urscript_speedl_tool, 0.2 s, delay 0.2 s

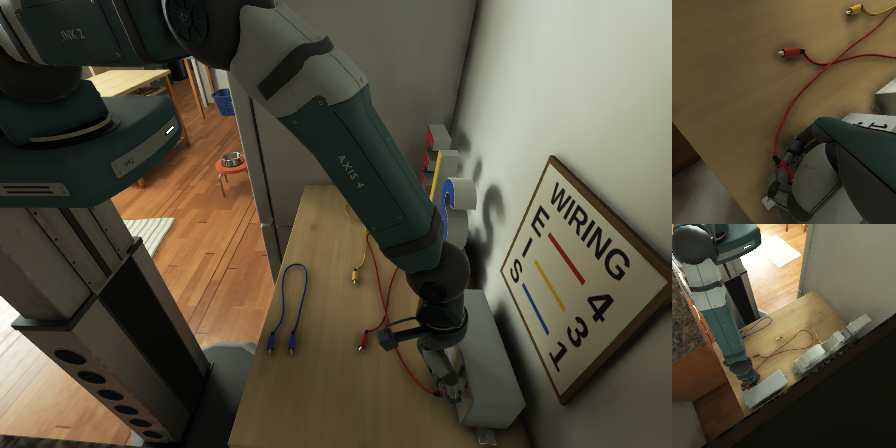R 162 509 208, 28 69 -66, 1 69 73, 0, tips 19 36 106, 19 55 108, 7 45 63. Base. Camera 541, -2 62 79, 100 3 0

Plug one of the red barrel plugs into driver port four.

speedl(in_tool([-0.019, -0.003, 0.004, 0.00, 0.00, 0.00]), a=5)
rq_move(255)
set_thumb([0.000, 0.005, 0.000])
set_index([0.000, 0.000, 0.000])
set_middle([0.000, 0.000, 0.000])
set_base([0.000, 0.000, 0.00])
